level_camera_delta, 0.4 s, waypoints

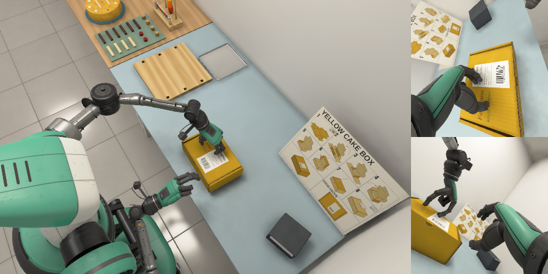R -56 1051 380, 80 51 32, 41 -85 32, 62, tips 15 8 124, 24 85 125, 7 85 125, -10 40 66, -22 39 60. L 10 1107 563, -10 99 7, -87 -12 48, 54, tips 15 -13 124, 23 -82 126, 5 -83 125, -10 -40 66, -22 -39 60. Base. Camera 1965, 0 88 48, 100 1 0

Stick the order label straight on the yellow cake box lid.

R501500500500500500499t500501500i500499500m500500500r500500499l500500500 L469509481500501503504t500499500i502496500m502497501l500500500 B500500500
